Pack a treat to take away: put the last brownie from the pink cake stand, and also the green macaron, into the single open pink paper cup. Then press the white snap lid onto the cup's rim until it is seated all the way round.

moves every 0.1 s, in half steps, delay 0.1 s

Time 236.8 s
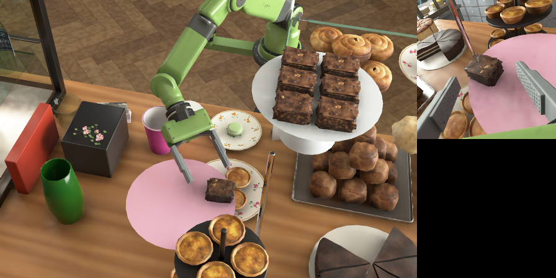C549 R507741432544539419412500452087

R510522481
R507514485
R503506492
hold
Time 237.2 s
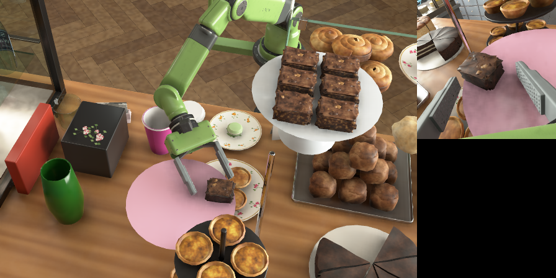C549 R509746428544539419412500452087

hold
R500500494
R499500487
R500500477
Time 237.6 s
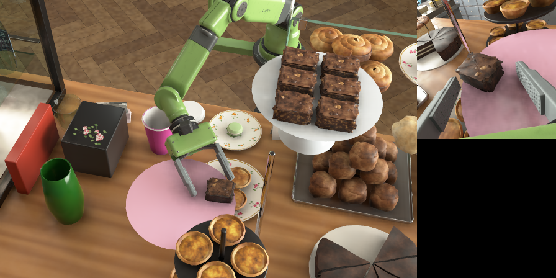C549 R509746427544539419412500452087

R499500470
R499500464
R497500465
R495500464
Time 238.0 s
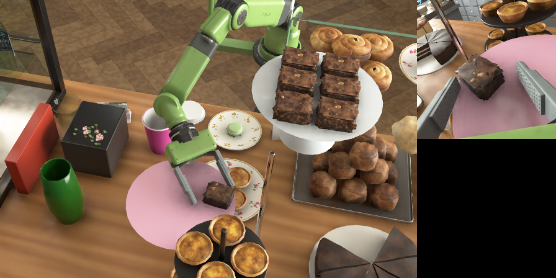C549 R509746421544539419412500452087

R493500464
R490500463
R486500465
R483500468
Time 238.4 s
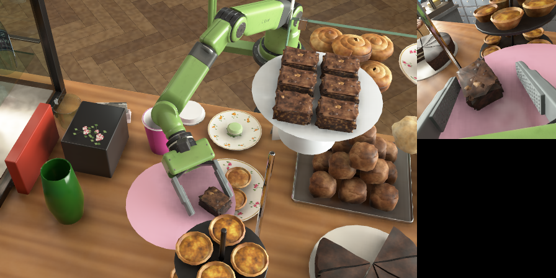C549 R507746414544539420412500452087

R482500469
R482500470
R485500478
R493500492
